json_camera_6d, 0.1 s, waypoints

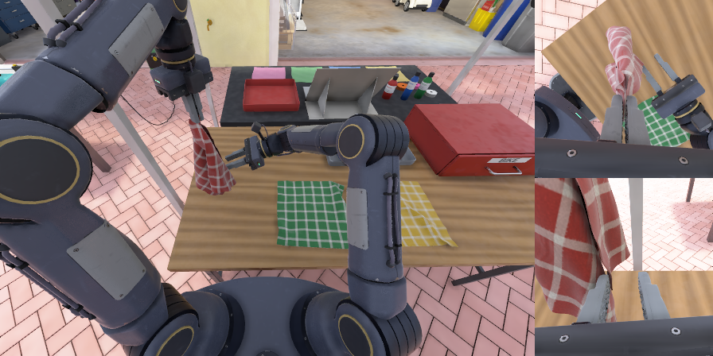R -133 -56 689, -92 33 22, -13 -78 62, 30. L -173 -151 483, 0 62 79, 61 -62 49, 3. Base. Head 0 52. Camera 692, 0 -62 -78
{"right": {"position": [-0.133, -0.056, 0.689], "rotation": [-0.371, -0.538, -0.757, -0.129, -0.777, 0.616], "gripper": 0.030}, "left": {"position": [-0.173, -0.151, 0.483], "rotation": [-0.793, -0.481, 0.374, 0.609, -0.621, 0.493], "gripper": 0.003}, "base": [0.000, 0.000, 0.000], "head": [-0.001, 0.900]}

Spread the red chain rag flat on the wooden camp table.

{"right": {"position": [-0.134, -0.057, 0.691], "rotation": [-0.362, -0.501, -0.786, -0.258, -0.757, 0.601], "gripper": 0.030}, "left": {"position": [-0.173, -0.152, 0.483], "rotation": [-0.784, -0.491, 0.380, 0.620, -0.615, 0.487], "gripper": 0.000}, "base": [0.000, 0.000, 0.000], "head": [0.005, 0.898]}
